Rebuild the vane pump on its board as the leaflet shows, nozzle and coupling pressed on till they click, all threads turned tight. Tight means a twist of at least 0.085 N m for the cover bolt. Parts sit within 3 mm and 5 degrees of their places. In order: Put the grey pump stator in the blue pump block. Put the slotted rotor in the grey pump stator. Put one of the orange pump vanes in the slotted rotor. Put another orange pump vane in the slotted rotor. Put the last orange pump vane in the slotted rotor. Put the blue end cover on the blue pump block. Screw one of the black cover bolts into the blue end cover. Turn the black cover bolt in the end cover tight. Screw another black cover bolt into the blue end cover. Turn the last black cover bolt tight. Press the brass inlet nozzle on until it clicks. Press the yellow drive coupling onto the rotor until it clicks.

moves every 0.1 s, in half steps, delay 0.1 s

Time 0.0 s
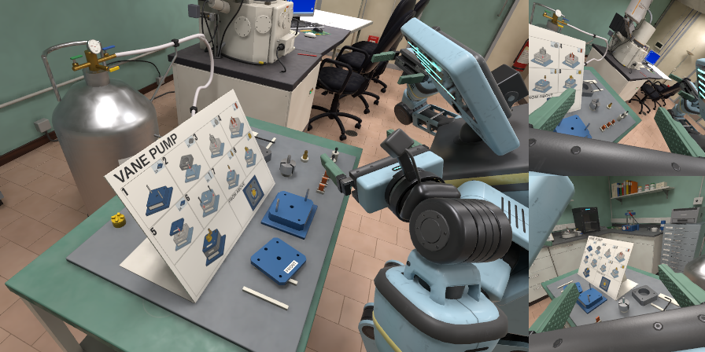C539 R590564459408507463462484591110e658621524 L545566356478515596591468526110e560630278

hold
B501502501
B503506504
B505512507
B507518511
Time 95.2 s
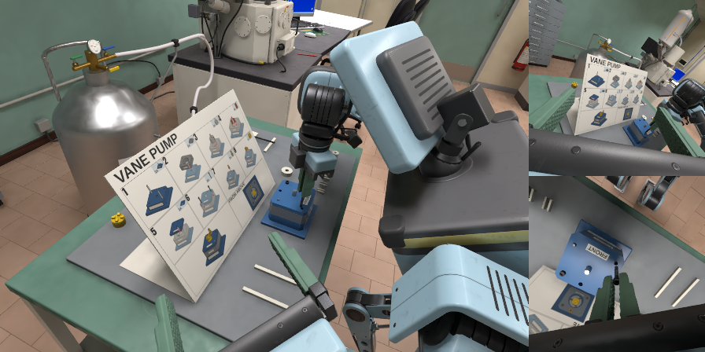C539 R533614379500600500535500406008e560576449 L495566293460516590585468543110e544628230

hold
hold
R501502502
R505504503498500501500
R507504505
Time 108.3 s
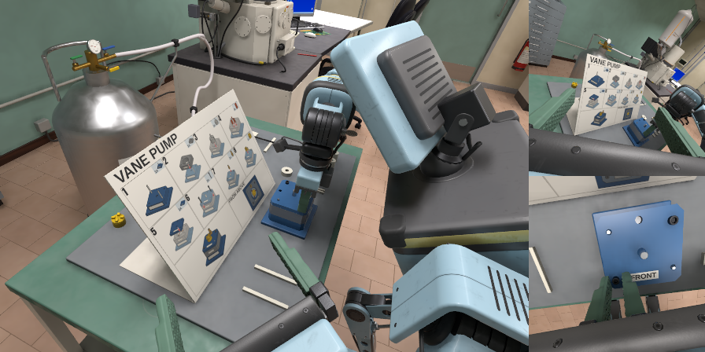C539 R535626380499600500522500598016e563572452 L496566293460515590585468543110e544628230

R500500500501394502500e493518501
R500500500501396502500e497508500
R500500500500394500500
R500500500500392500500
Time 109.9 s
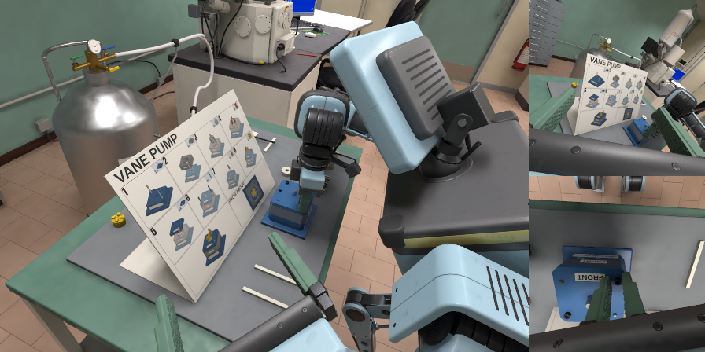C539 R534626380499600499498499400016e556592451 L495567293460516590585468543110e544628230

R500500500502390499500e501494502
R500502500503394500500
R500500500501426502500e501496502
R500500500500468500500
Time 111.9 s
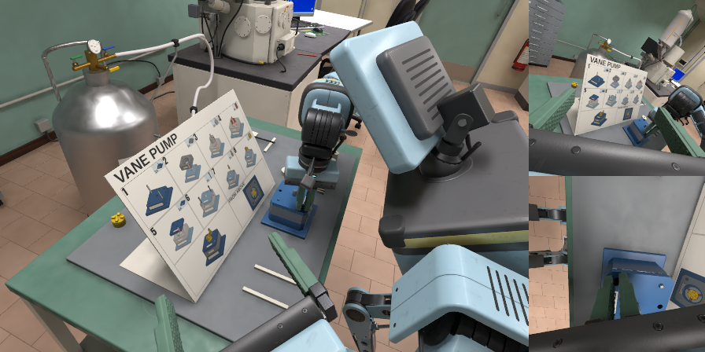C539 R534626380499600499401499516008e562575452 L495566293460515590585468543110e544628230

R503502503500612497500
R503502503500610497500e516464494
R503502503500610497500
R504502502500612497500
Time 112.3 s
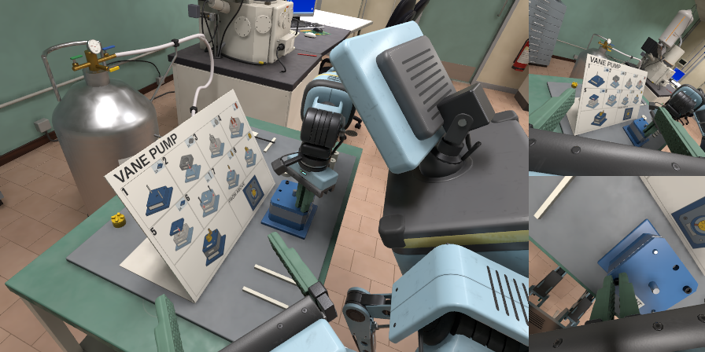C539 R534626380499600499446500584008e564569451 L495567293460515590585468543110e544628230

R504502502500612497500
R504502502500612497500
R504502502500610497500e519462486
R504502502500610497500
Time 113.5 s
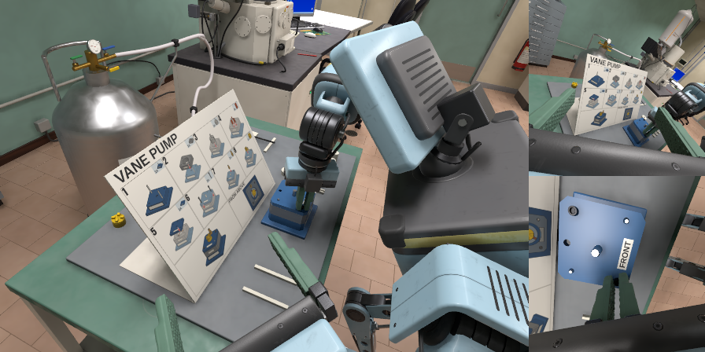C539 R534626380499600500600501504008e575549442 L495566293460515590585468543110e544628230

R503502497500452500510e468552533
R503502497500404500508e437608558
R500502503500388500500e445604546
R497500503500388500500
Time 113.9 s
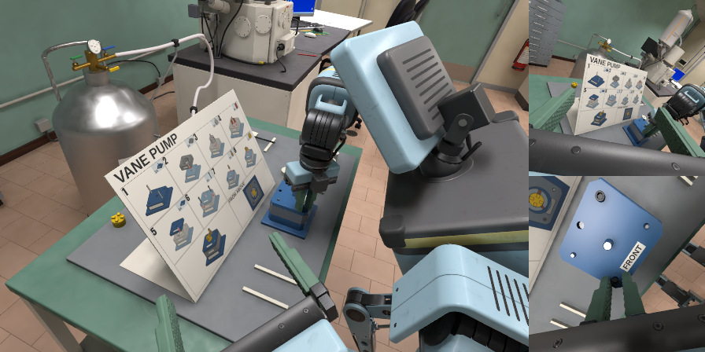C539 R535626380499600499588501547016e569560448 L495566293460515590585468543110e544628230

R499498498501388502500
R502498499501388502500
R500500500500390500500
R498502501500390500500
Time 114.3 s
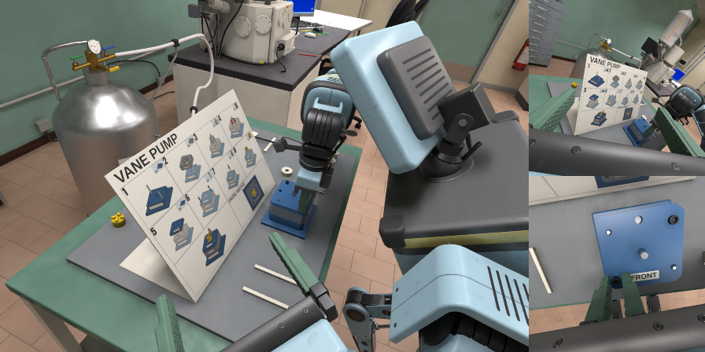C539 R534626380499600499523501597016e564571452 L496566293460515590585468543110e544628230

R500500500501392502500
R502500499501396502500e496508498
R500500500501396502500
R500500500501392502500
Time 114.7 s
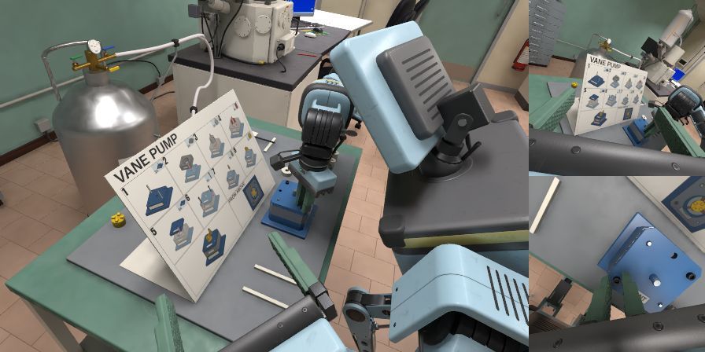C539 R534626380499600499445500584016e561577452 L495566293460516590585468543110e544628230

R500500500500388500500
R500500500502388499500e492522499
R500500500501388502500
R500500500501388502500
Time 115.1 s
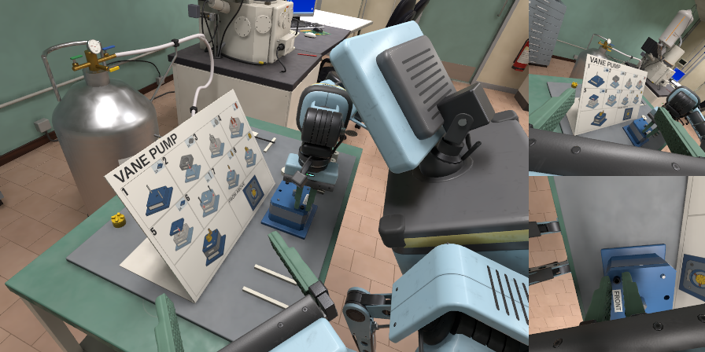C539 R534626380499600500401499515016e559582452 L495566293460515590585468543110e544628230

R500500500501390502500
R499500498500388500500
R500500500500388500500e493520495
R500500500501388502500
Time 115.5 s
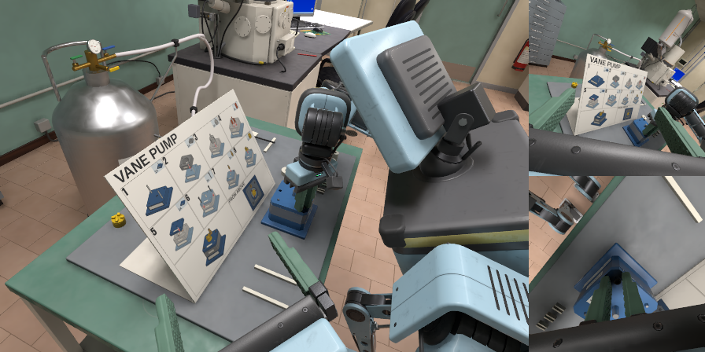C539 R534626380499600499423499436016e557588452 L495566293460516590585468543110e544628230

R500500500501388502500
R500500500501390502500e495514494
R500500500501390502500
R500500500501388502500
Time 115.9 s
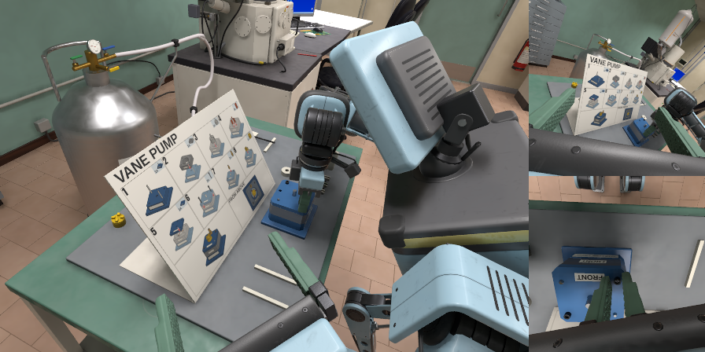C539 R534626380499600499497499400016e556591451 L495566293460516590585468543110e544628230

R500500500503390500500e496510495
R500500500503394500500e502488499
R500498500500426500500
R500500500500470500500
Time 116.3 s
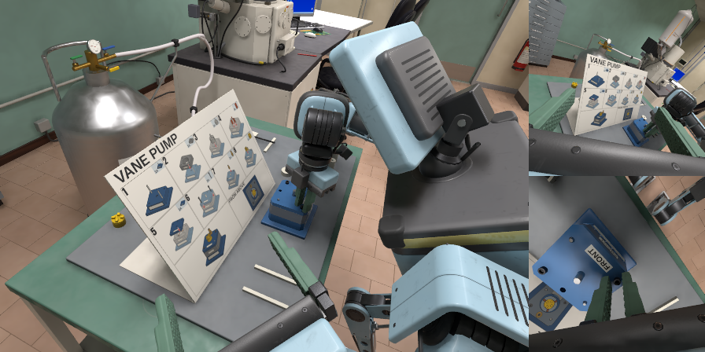C539 R534626380499600500569500428016e556593451 L495566293460515590585468543110e544628230

R500502500500494500500
Re503492503
hold
hold
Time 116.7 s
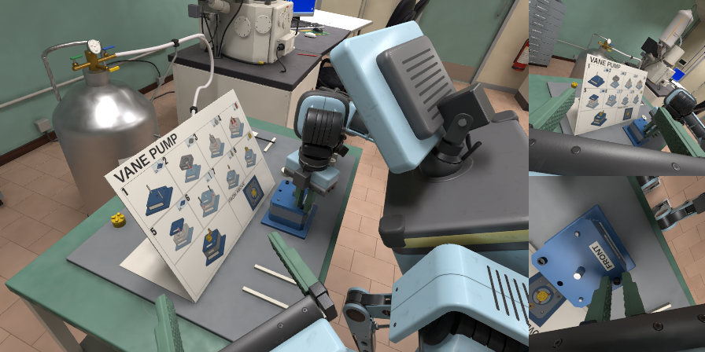C539 R534626380499600499574500432016e556592451 L495566293460515590585468543110e544628230

R500500500500546500484e511464506
R500500500499594498500
R500498500499610498500
R501498502499610498500e510470502
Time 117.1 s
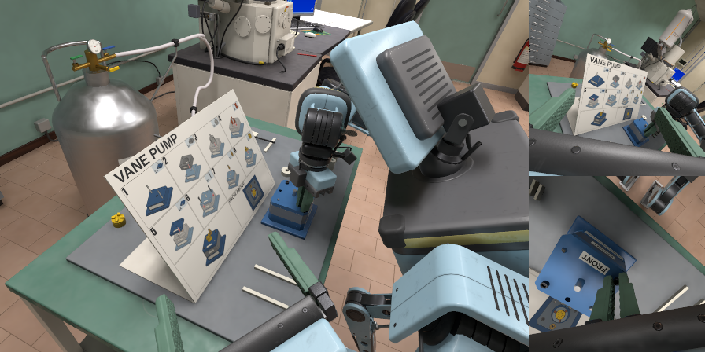C539 R534626380499600499537500407008e558587452 L495566293460515590585468543110e544628230

R501498502500612500500
R501500502500612500500
R501500502499612498500
R501500502499610498500e510472499
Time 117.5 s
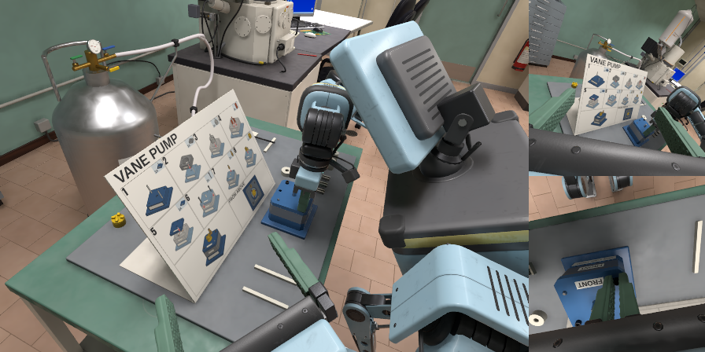C539 R534626380499600500455499411008e560581452 L495566293460515590585468543110e544628230

R501500502499606498500
R501500502499604498500e507486502
R501500502499606498500
R501500502502608499500
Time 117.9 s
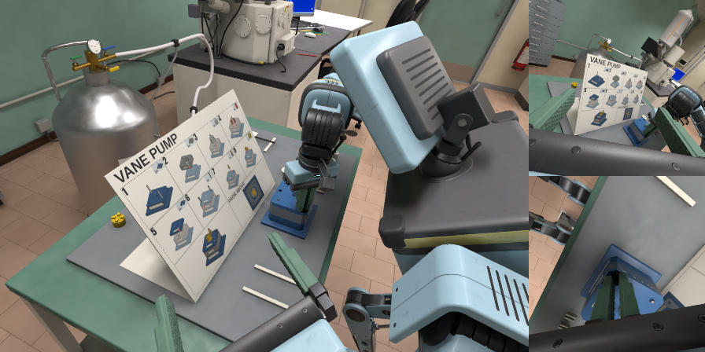C539 R534626380499600499404499471008e561576452 L495567293460516590585468543110e544628230

R501500502502610499500
R501500502499612498500
R503500503499612498500e514466495
R503500503500612497500
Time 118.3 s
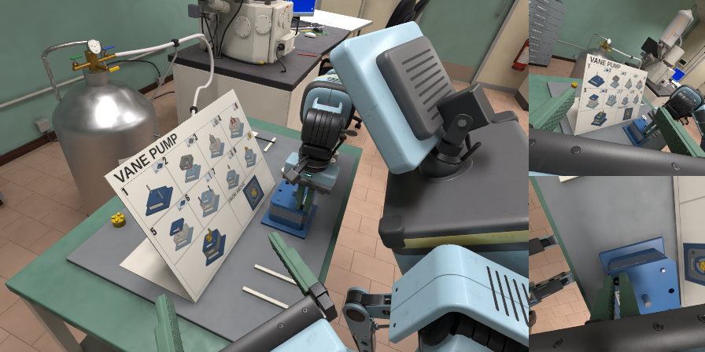C539 R534626380499600499414499552008e563571452 L495566293460515590585468543110e544628230

R503500503500612497500
R504500502500610497500e516466488
R504500502500610497500
R503500500500612497500
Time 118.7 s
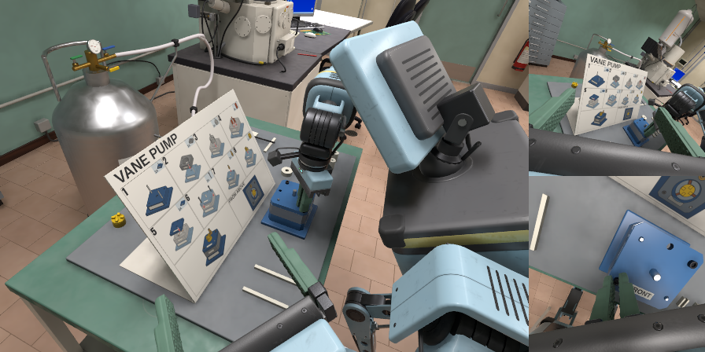C539 R534626380499600499482501598008e567564450 L495567293460516590585468543110e544628230

R503502500502612499500
R503502500502610499500e523458480
R503502500499610498500
R503502500499612498500
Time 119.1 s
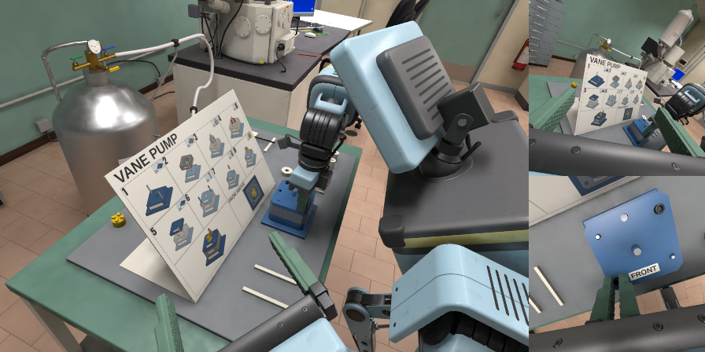C539 R534626380499600499561501579008e571556446 L495566293460515590585468543110e544628230

R503502500500612497500
R503502500500608497500e517474480
R503502500502574499500
Re500498497
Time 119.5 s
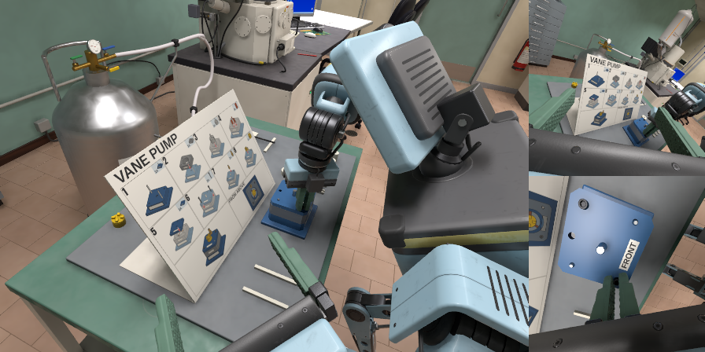C539 R534626380499600499599501511008e576548442 L495567293460516590585468543110e544628230

R503502500500504500500
hold
R500500500500500500500
hold
hold
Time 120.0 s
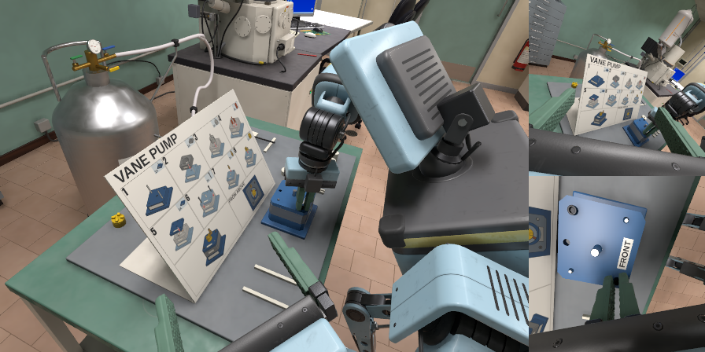C539 R534626380499600499600501504008e576548441 L495566293460516590585468543110e544628230

hold
R502500499500490500510
R503500500502450499508e465556536
R503500500502410499500e437610561
R497502503500394500500e444606549
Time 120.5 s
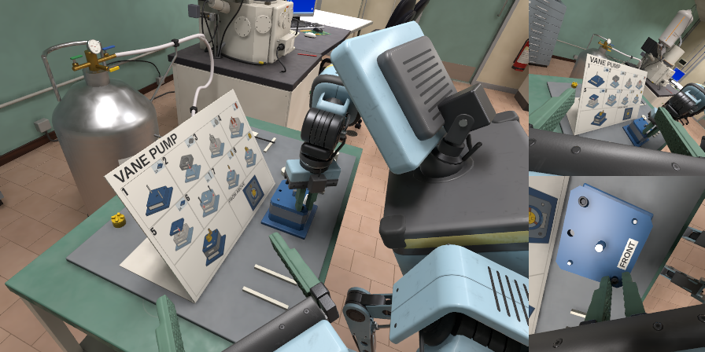C539 R535626380499600500596501530016e573553445 L496566293460515590585468543110e544628230

R497500503498390501500
R502500499501388502500
R502500499501388502500
R499500498500390500500
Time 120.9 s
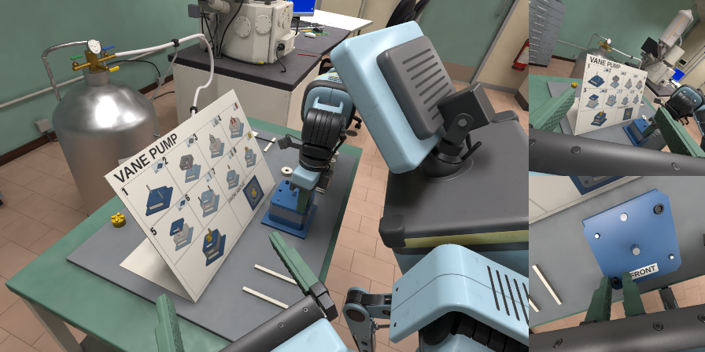C539 R535626380499600500542501591016e564570452 L496566293460515590585468543110e544628230

R498500501500390500500
R500500500501392502500e491522502
R502500499501396502500e496508498
R502500499501396502500
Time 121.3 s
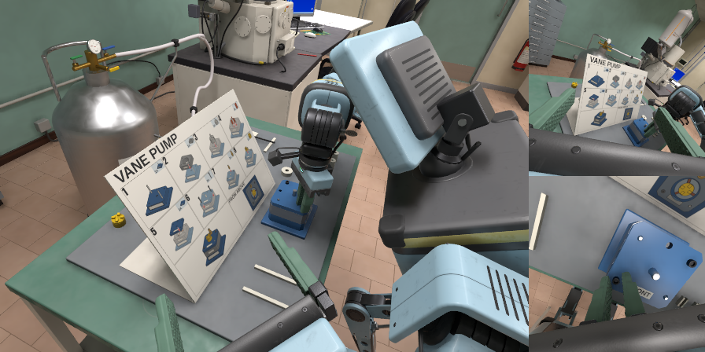C539 R534626380499600499462500593016e561576453 L495566293460516590585468543110e544628230

R500500500500392500500e493520501
R498500501500390500500
R500498500501388502500
R500500500501388502500
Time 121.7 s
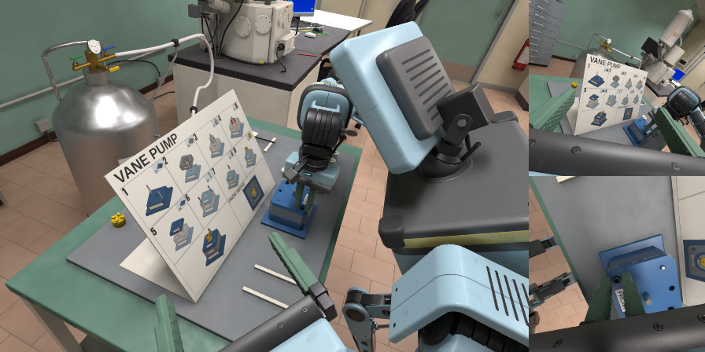C539 R534626380499600499407500536016e560580453 L495566293460516590585468543110e544628230

R500500500501390502500e493518498
R500500500500390500500
R500500500500388500500
R500502500501388502500
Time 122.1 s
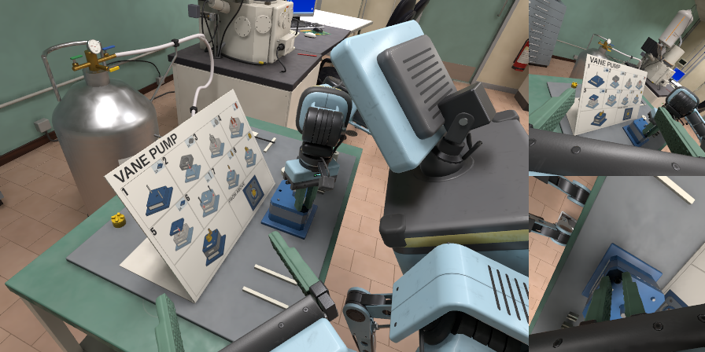C539 R534626380499600499411499454016e558585452 L496566293460515590585468543110e544628230

R499500498501390502500
R500500500503388500500
R500500500501388502500e495512494
R500500500501388502500
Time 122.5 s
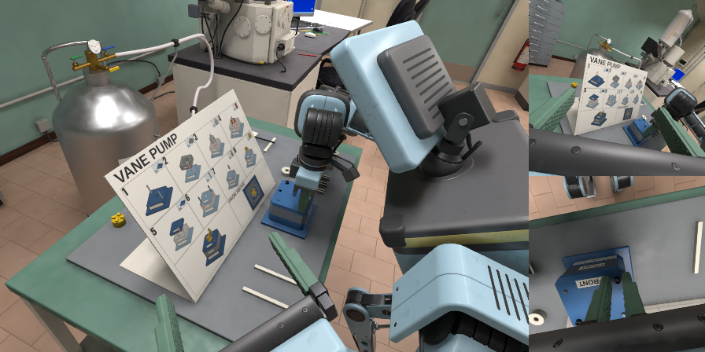C539 R534626380499600500476499403016e557591451 L495566293460516590585468543110e544628230

R500498500501390502500
R500500500500390500500e500500500
R500500500502394499500e504488505
R500500500501426502500
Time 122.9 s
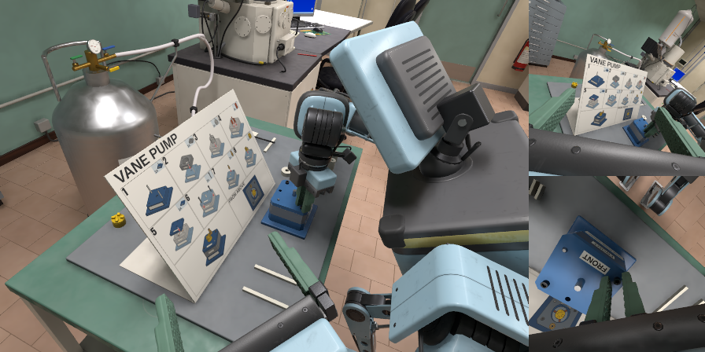C539 R534626380499600499556500417016e556593451 L495566293460515590585468543110e544628230

R500500500501470502500
R500500500500494500500
hold
R500500500500502500484
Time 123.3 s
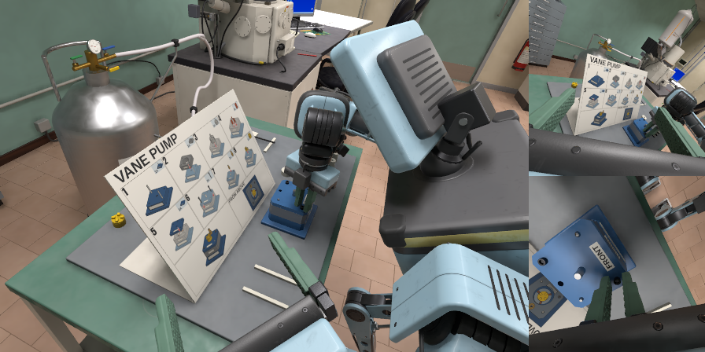C539 R534626380499600499573500432016e556592451 L495566293460516590585468543110e544628230

R500500500500534500500e511464506
R500500500500578500500
R500500500499604498500e511464504
R500500500499610498500
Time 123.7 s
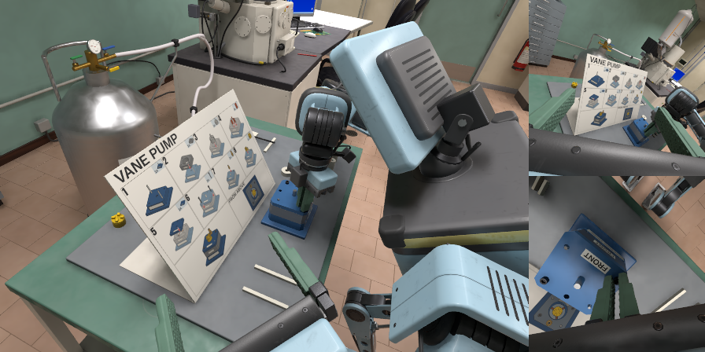C539 R534626380499600500542500409007e558587452 L495566293460515590585468543110e544628230

R500502500499612498500
R500502500499612498500
R501502502500612500500e510474502
R501502502500612500500
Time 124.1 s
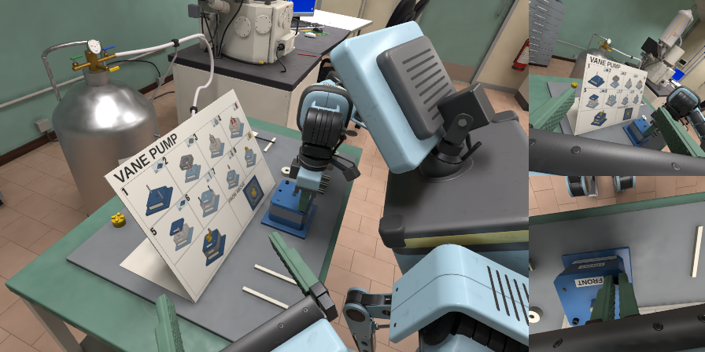C539 R534626380499600499460499408007e559582452 L495566293460515590585468543110e544628230

R501502502499608498500
R501502502499604498500
R501502502499604498500
R501502502499606498500
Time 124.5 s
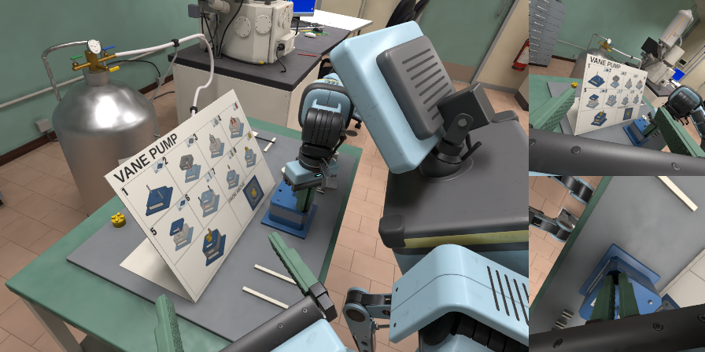C539 R534626380499600499406499466007e561576452 L495566293460516590585468543110e544628230

R501502502499610498500
R503502503500612497500
R503502503500610497500
R503502503502610499500e515466492
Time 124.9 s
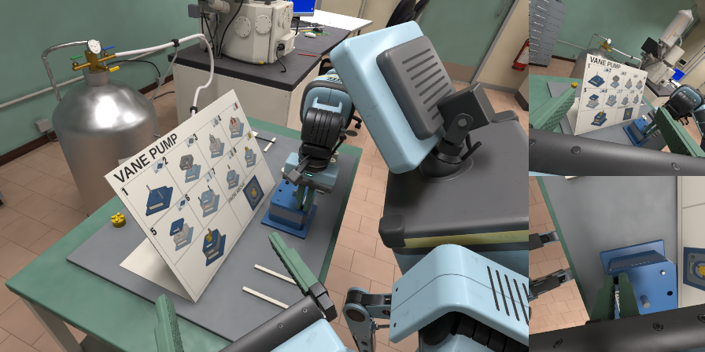C539 R534626380499600499412500547007e563571452 L495566293460515590585468543110e544628230

R503502503502612499500
R503502503500612497500
R504502502500610497500e518462487
R504504502500610497500
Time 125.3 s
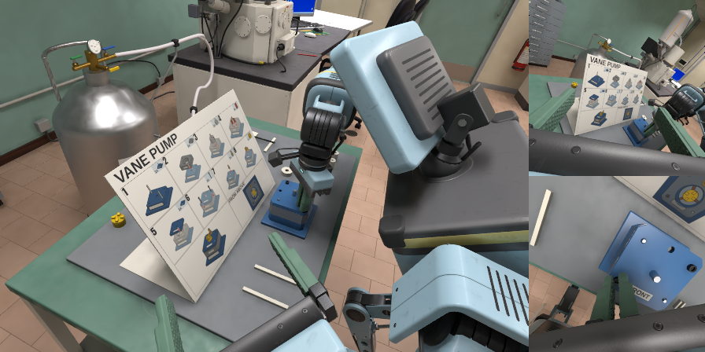C539 R534626380499600499476501597007e566564450 L495566293460515590585468543110e544628230

R504504502502594499500
R504504502502564499500
R503504500500544497500
R503504500499538498500
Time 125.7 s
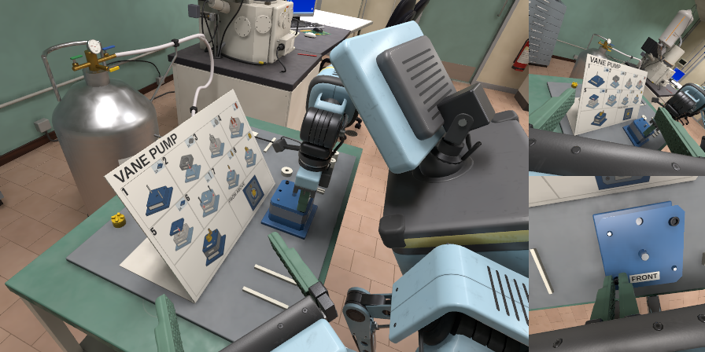C539 R534626380499600499536501593007e570558448 L495566293460515590585468543110e544628230

R500500500500494500500
hold
hold
hold
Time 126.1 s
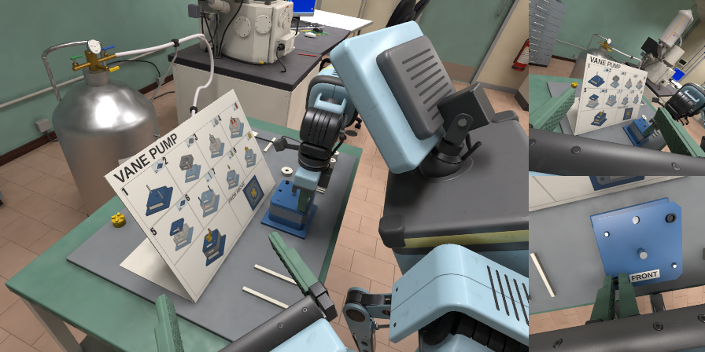C539 R534626380499600499537501593007e570558447 L495566293460515590585468543110e544628230

hold
R500500500500510500500e498504504
R500500500500520500500e494514508
R500500500500516500500
hold
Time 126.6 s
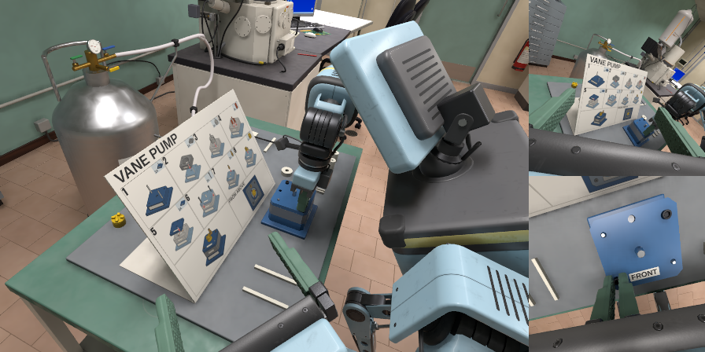C539 R534626380499600500545501589007e569559448 L495567293460516590585468543110e544628230

hold
hold
R500500500500500500515
hold
hold
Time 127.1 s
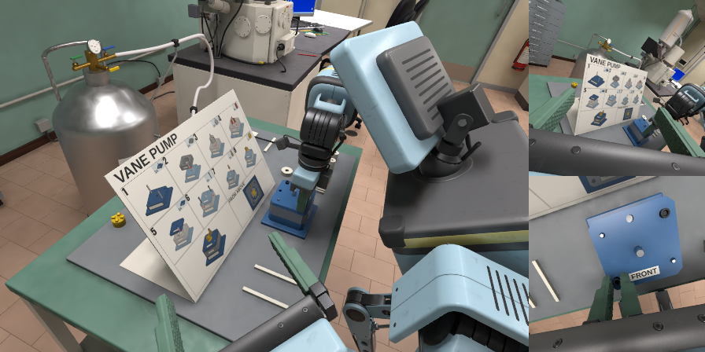C539 R534626380499600500546501589019e569559448 L495566293460515590585468543110e544628230

hold
R500490500e498504504
R500472500e497510508
R509468519e498526531
